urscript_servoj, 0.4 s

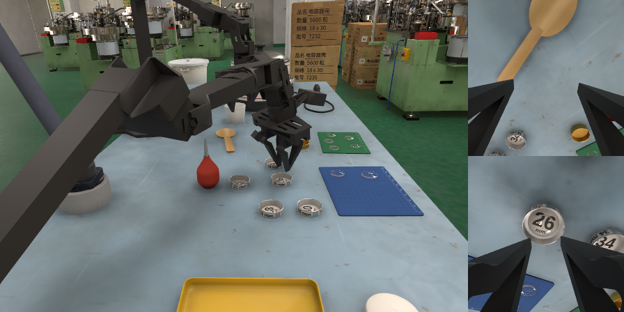R joints 57 58 31 -5 82 31, 414 38 44, 16 9 -98, -43 90 1, 28. L joints 32 0 114 0 67 -20, 343 293 106, 0 0 -100, 79 62 0, 60. Camera 289 -582 340, 3 91 -40, 100 -5 -4
servoj([0.9909, 1.0080, 0.5418, -0.0890, 1.4274, 0.5476]) # right
rq_move(148) # right
servoj([0.5606, -0.0061, 1.9821, -0.0020, 1.1637, -0.3427]) # left
rq_move(22) # left

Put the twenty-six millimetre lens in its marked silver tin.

servoj([0.9487, 0.7860, 0.7566, -0.0580, 1.4726, 0.4919]) # right
rq_move(25) # right
